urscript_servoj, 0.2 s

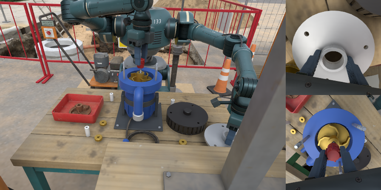R joints 111 14 -87 86 -70 100 -164, 435 -5 995, 0 -1 -100, -84 53 0, 30. L joints 89 36 -100 51 -84 81 -106, 605 341 778, 0 0 -100, -86 50 0, 56. Torso joints 264. Base. Camera 1110 24 1260, -85 -2 -53, -4 100 3
servoj([1.9317, 0.2380, -1.5135, 1.4936, -1.2290, 1.7396, -2.8542]) # right
rq_move(186) # right
servoj([1.5531, 0.6261, -1.7498, 0.8815, -1.4606, 1.4159, -1.8515]) # left
rq_move(126) # left
set_torso([0.264])
set_base([0.000, 0.000, 0.0000])

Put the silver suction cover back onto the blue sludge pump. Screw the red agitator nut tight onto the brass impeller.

servoj([1.9329, 0.2391, -1.5134, 1.4961, -1.2279, 1.7395, -2.8493]) # right
rq_move(253) # right
servoj([1.5569, 0.6286, -1.7494, 0.8870, -1.4612, 1.4186, -1.8485]) # left
rq_move(149) # left
